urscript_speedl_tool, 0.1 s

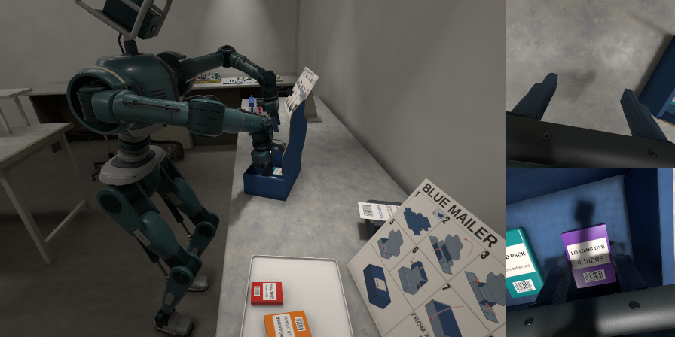R 37 511 866, 13 99 -5, -36 0 -93, 49. L 94 414 1170, 21 98 -3, -17 0 -99, 80. Base. Camera 551, -2 47 88, 100 4 0

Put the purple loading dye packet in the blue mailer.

speedl(in_tool([0.003, -0.006, 0.066, 0.00, 0.00, 0.00]), a=5) # right
rq_move(147) # right
speedl(in_tool([0.000, 0.000, 0.000, 0.00, 0.00, 0.00]), a=5) # left
rq_move(71) # left
set_base([0.000, 0.000, 0.00])
